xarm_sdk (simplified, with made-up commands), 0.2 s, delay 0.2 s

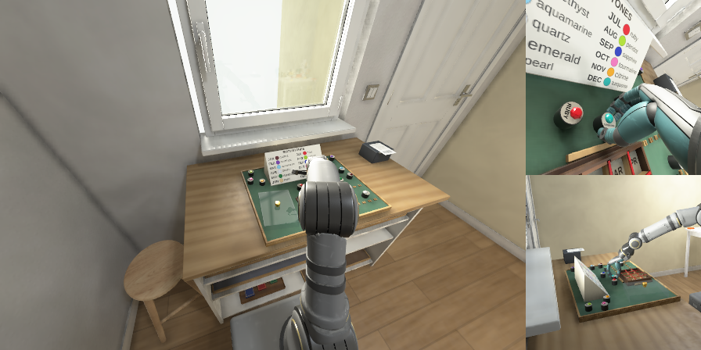R 518 -245 42, 2 -2 -100, 72 -69 3, 22, tips 13 22 104, 18 57 105, 3 55 105. Base. Camera 22 134 569, 75 -22 -63, -28 -96 0
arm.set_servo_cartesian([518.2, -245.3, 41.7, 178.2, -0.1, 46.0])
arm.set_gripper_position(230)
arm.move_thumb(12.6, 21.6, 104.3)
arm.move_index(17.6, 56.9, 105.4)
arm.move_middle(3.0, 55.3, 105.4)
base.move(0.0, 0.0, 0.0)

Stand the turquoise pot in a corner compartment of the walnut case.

arm.set_servo_cartesian([494.6, -253.2, 78.2, 178.3, 0.1, 51.2])
arm.set_gripper_position(71)
arm.move_thumb(13.4, 32.7, 101.6)
arm.move_index(17.1, 49.7, 103.4)
arm.move_middle(4.0, 51.7, 104.3)
